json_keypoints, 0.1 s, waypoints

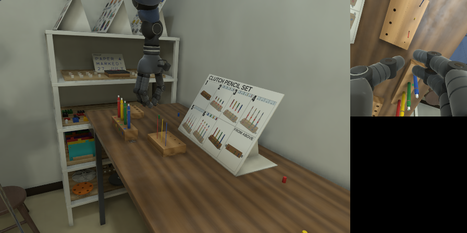R 661 -132 178, 1 1 -100, -99 -16 -1, 13, tips 0 -19 177, 15 16 178, -15 17 178. Base. Camera 178 -846 412, 62 72 -32, 77 -64 5
{"arm": {"points": [660.2, -133.4, 298.5, 677.7, -129.0, 178.7, 645.2, -134.4, 178.3], "thumb": [0.0, -18.6, 176.9], "index": [15.2, 16.5, 177.7], "middle": [-15.2, 17.3, 178.1]}, "base": [0.0, 0.0, 0.000]}

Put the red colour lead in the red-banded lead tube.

{"arm": {"points": [658.6, -145.3, 291.8, 679.8, -139.8, 172.7, 647.5, -145.2, 171.2], "thumb": [0.0, -18.5, 176.9], "index": [15.2, 16.1, 177.8], "middle": [-15.2, 18.1, 178.1]}, "base": [-0.2, 0.2, 0.000]}
